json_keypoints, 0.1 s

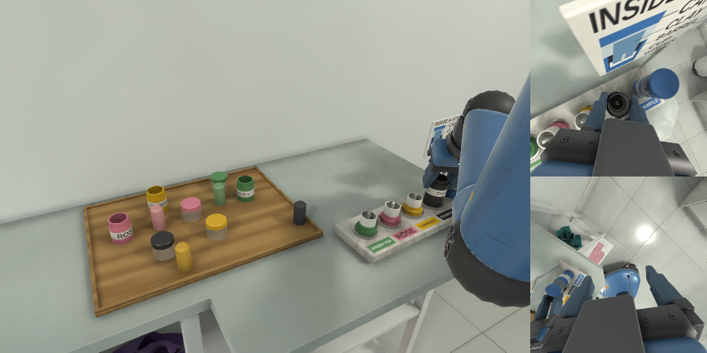R 636 -213 206, 0 0 -100, -17 -99 0, 94. L 574 62 84, 49 -2 -87, -4 -100 0, 40. Base. Camera -103 397 475, 86 6 -51, 8 -100 1
{"right": {"points": [636.0, -213.3, 326.1, 646.0, -157.1, 206.2, 626.6, -269.4, 206.1]}, "left": {"points": [515.7, 64.7, 189.2, 572.9, 32.1, 84.6, 575.5, 91.6, 84.4]}, "base": [0.0, 0.0, 0.000]}

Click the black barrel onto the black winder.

{"right": {"points": [636.6, -213.0, 325.4, 646.5, -156.8, 205.5, 627.1, -269.2, 205.4]}, "left": {"points": [516.0, 64.7, 188.8, 573.4, 36.9, 84.2, 575.6, 86.7, 84.0]}, "base": [0.0, 0.1, 0.000]}
